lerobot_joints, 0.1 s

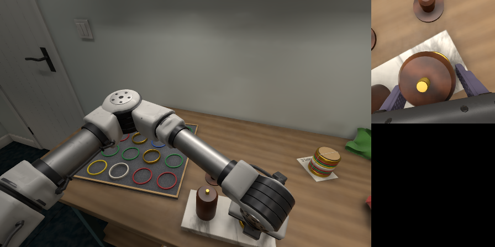R joints 3 98 93 112 104 90 -106, 554 -409 47, 34 -6 -94, -17 -99 0, 79. Torso joints 582. Base. Camera 285 -335 538, 75 29 -60, 34 -94 -2
{"j1.pos": 3.3, "j2.pos": 97.6, "j3.pos": 93.0, "j4.pos": 111.8, "j5.pos": 103.7, "j6.pos": 90.1, "j7.pos": -105.9, "grip.pos": 71, "t1.pos": 581.6, "forward.pos": 0.0, "left.pos": 0.0, "turn_left.pos": 0.0}

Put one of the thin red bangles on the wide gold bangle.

{"j1.pos": 3.0, "j2.pos": 100.7, "j3.pos": 88.5, "j4.pos": 111.1, "j5.pos": 99.2, "j6.pos": 92.7, "j7.pos": -104.3, "grip.pos": 71, "t1.pos": 581.7, "forward.pos": 0.0, "left.pos": 0.0, "turn_left.pos": 0.0}
